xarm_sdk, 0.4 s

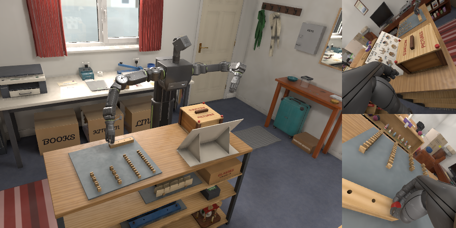R 428 -692 56, 0 0 -100, 96 -27 0, 10, tips 13 28 104, 17 50 106, 3 51 105, -11 45 102, -24 46 92. L 434 337 298, 0 0 -100, -52 85 0, 81, tips 13 10 103, 18 -89 104, 3 -90 105, -11 -90 102, -24 -88 86. Base. Camera 1796 -1124 1079, -73 48 -48, 50 86 9
right.set_servo_cartesian([427.5, -692.4, 56.4, -179.8, 0.2, 74.6])
right.set_gripper_position(107)
right.move_thumb(12.8, 27.6, 104.0)
right.move_index(17.4, 49.5, 105.9)
right.move_middle(3.4, 51.2, 105.3)
right.move_ring(-10.5, 44.5, 102.3)
right.move_little(-23.5, 46.2, 91.8)
left.set_servo_cartesian([434.4, 336.8, 298.1, -179.9, 0.1, -148.7])
left.set_gripper_position(850)
left.move_thumb(12.7, 10.3, 103.3)
left.move_index(17.7, -89.0, 104.3)
left.move_middle(3.4, -89.5, 105.3)
left.move_ring(-10.5, -90.1, 102.1)
left.move_little(-23.7, -87.9, 85.8)
base.move(0.0, 0.0, 0.0)

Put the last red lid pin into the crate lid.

right.set_servo_cartesian([423.0, -660.4, 141.7, -180.1, -0.2, 77.8])
right.set_gripper_position(0)
right.move_thumb(14.6, 40.7, 99.7)
right.move_index(16.8, 39.9, 102.7)
right.move_middle(3.0, 47.0, 103.9)
right.move_ring(-10.5, 45.1, 102.3)
right.move_little(-23.5, 46.2, 91.9)
left.set_servo_cartesian([433.9, 337.0, 298.3, -179.8, 0.1, -148.7])
